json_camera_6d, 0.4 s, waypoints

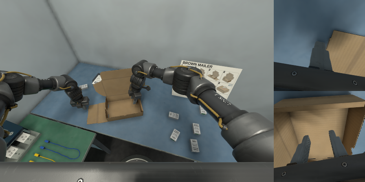R -26 67 768, -16 65 75, 35 75 -57, 40. L -409 135 811, -6 62 78, 98 -11 17, 0. Base. Head 0 52. Camera 751, 0 -62 -79
{"right": {"position": [-0.026, 0.067, 0.768], "rotation": [0.925, -0.170, 0.341, 0.347, 0.745, -0.570], "gripper": 0.040}, "left": {"position": [-0.409, 0.135, 0.811], "rotation": [-0.192, -0.774, 0.603, 0.980, -0.114, 0.165], "gripper": 0.000}, "base": [0.000, 0.000, 0.000], "head": [0.001, 0.907]}

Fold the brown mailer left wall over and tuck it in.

{"right": {"position": [-0.035, 0.107, 0.828], "rotation": [0.957, -0.015, 0.291, 0.196, 0.772, -0.605], "gripper": 0.040}, "left": {"position": [-0.409, 0.135, 0.811], "rotation": [-0.192, -0.775, 0.603, 0.980, -0.113, 0.166], "gripper": 0.000}, "base": [0.000, 0.000, 0.001], "head": [0.001, 0.906]}
